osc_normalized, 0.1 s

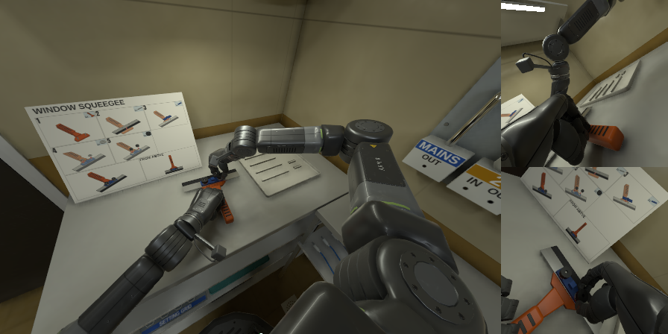R 533 -277 837, -1 0 -100, 98 19 -1, 19, tips 15 30 124, 24 63 125, 6 64 125, -10 40 66, -21 39 59. L 421 -218 831, 32 -52 -79, -41 68 -61, 0, tips 21 -44 80, 17 -51 125, 6 -44 74, -10 -40 66, -22 -39 60. Base. Head -39 36. Camera 123 -57 1300, 55 -50 -67, -62 -78 8

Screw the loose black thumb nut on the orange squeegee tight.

[0.001, -0.002, 0.003, 0.002, 0.004, -0.292, 0.96, -0.003, -0.017, 0.010, 0.000, 0.000, 0.000, 0.000, 0.000, 0.000, 0.000, 0.000, 0.000, 0.006, 0.000, -0.008, -0.002, 0.000, 0.001, 0.000, 0.000, 0.000, 1.00, 0.000, 0.000, 0.000, 0.000, 0.000, 0.000, 0.000, 0.000, 0.000, 0.000, 0.000, 0.000, 0.000, 0.000, 0.000, 0.000, 0.000, 0.000, 0.000, 0.000]
